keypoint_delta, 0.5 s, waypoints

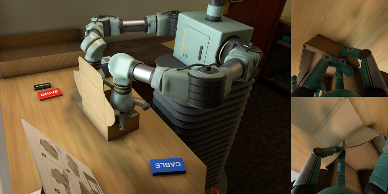R -183 597 862, -5 100 -4, 81 2 -59, 68, tips 0 -6 143, 98 55 127, 1 8 142. L -49 588 695, -1 100 0, 8 0 -100, 16, tips 0 11 137, -18 11 95, -13 -8 148. Base. Camera 1482, 4 55 83, 100 -6 0

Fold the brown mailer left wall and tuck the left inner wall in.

R501502500494499502501500496t500514490i504504495m505487494 L500500501498500515501500484t500495496i500499500m518511489 B500500500
